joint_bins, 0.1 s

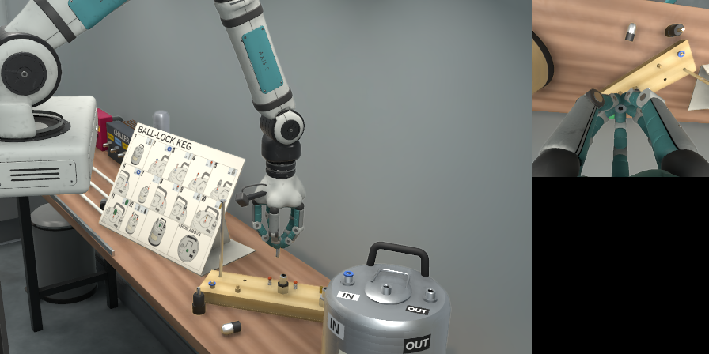R joints -15 47 111 1 22 -52, 519 126 197, 0 0 -100, 40 92 0, 5, tips 0 -10 145, 10 -3 145, 7 9 145, -7 9 145, -10 -3 145. Torso joints 872. Base. Camera 252 -1190 859, 17 92 -36, 99 -17 2

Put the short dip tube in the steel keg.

137 123 129 128 132 120 0 128 128 128 128 128 128 127 127 128 129 127 128 129 128 128 128 128 128 128
